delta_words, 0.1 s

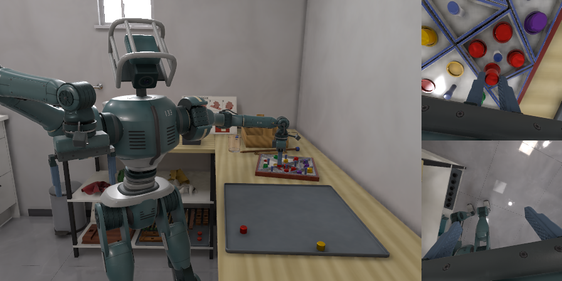R -290 291 662, 0 100 0, -82 0 -57, 110. L 369 522 1511, 0 100 0, -20 0 -98, 24. Base. Camera 583, 0 26 96, 100 -1 0

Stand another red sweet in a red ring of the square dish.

L down 10 close 1 B500500500
